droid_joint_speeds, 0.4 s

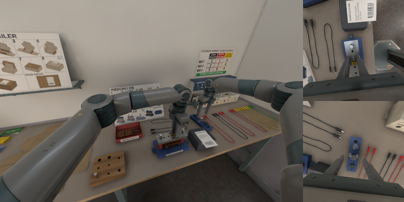R joints 109 56 -122 71 -75 78 0, 659 -555 891, 0 0 -100, 18 -98 0, 76. L joints 94 -17 -89 71 93 -90 1, 518 -260 916, 0 -2 -100, -100 -5 0, 25. Torso joints 627. Base. Camera 144 -25 1377, 84 -20 -50, -24 -97 0

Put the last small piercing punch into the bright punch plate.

[0.00, 0.00, 0.00, 0.00, 0.00, 0.00, 0.00, 0.41, 0.08, 0.38, 0.12, 0.58, 0.09, -0.11, 0.22, 0.80, 0.000, 0.000, 0.000, 0.000]
